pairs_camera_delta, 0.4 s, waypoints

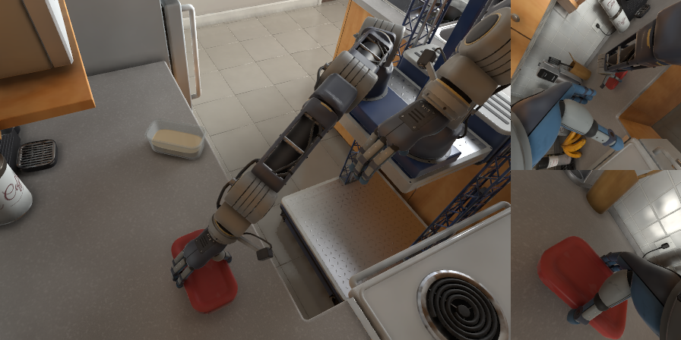R -106 210 708, -6 62 78, -88 33 -34, 81, tips 13 -14 101, 18 95 100, 3 94 102, -10 93 100. L 206 -17 557, -6 62 78, 90 -31 31, 81, tips 13 10 103, 18 -89 104, 3 -89 105, -11 -90 102. Camera 743, 6 -62 -78

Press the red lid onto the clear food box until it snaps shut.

R: position x=-22 y=-84 z=+27 rotation rx=+0.7 ry=-6.3 rz=-8.2 grip=-1 thumb thumb_x=-1 thumb_y=+8 thumb_z=+2 index index_x=-1 index_y=-7 index_z=+3 middle middle_x=+0 middle_y=-2 middle_z=+1 ring ring_x=+0 ring_y=-3 ring_z=+1 | L: position x=+0 y=+0 z=+0 rotation rx=-0.1 ry=-0.1 rz=+0.0
